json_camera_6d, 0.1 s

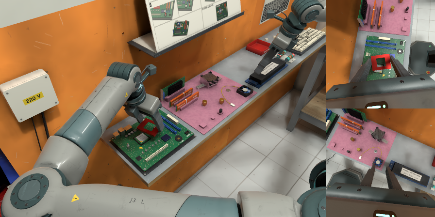R 376 -160 999, -27 59 76, 53 -57 62, 39. L -43 49 865, 21 49 84, 86 32 -40, 71. Base. Camera 1533, -2 -75 -66
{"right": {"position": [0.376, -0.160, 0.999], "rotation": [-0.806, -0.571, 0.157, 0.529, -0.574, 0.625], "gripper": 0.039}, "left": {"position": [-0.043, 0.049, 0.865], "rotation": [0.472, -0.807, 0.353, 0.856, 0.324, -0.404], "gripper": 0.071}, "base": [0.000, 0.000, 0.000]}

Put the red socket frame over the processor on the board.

{"right": {"position": [0.376, -0.160, 0.999], "rotation": [-0.806, -0.571, 0.157, 0.529, -0.574, 0.625], "gripper": 0.039}, "left": {"position": [-0.065, 0.065, 0.861], "rotation": [0.618, -0.737, 0.274, 0.741, 0.430, -0.516], "gripper": 0.062}, "base": [0.000, 0.000, 0.000]}
